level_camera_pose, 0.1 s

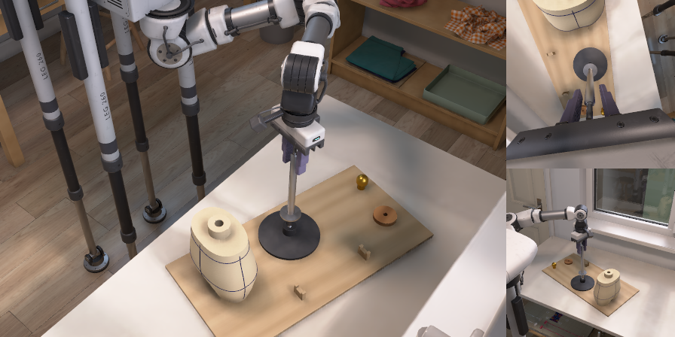R 85 872 877, -1 100 0, -59 0 81, 32. Base. Camera 1121, 0 71 70, 100 0 0
R521718469499600500441500581032 B500500500

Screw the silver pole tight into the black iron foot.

R521718469499600500422499562024
